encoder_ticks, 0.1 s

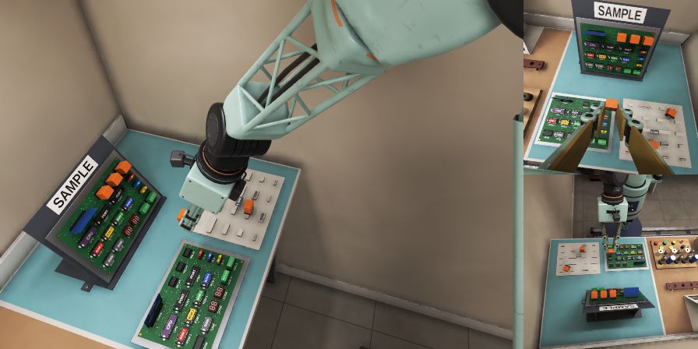R joints 24 21 124 34 17 -55, 695 -235 181, 39 1 -92, 0 -100 -1, 26. Torso joints 28. Camera 388 162 907, 20 -60 -77, -95 -31 -1
2321,2283,3454,2434,2246,1422,26,28

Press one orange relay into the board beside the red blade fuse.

2320,2291,3478,2609,2206,1245,17,28
